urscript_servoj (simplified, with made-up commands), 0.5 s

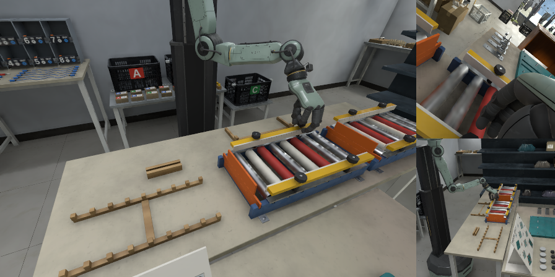R joints -59 8 92 -22 -70 38, 412 437 120, 0 0 -100, 92 39 0, 38, tips 19 25 149, 31 82 150, 8 82 149, -13 49 79. Torso joints 832. Base. Camera 1017 82 487, -81 0 -59, -1 100 2
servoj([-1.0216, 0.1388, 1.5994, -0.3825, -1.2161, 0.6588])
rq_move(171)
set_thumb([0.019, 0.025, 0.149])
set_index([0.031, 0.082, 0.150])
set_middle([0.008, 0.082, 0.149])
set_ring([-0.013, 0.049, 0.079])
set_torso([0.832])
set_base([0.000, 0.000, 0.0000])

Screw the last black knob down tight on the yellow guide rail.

servoj([-1.1303, 0.1608, 1.5757, -0.4334, -1.2578, 0.7639])
rq_move(191)
set_thumb([0.022, 0.035, 0.148])
set_index([0.030, 0.082, 0.150])
set_base([0.000, 0.000, 0.0001])
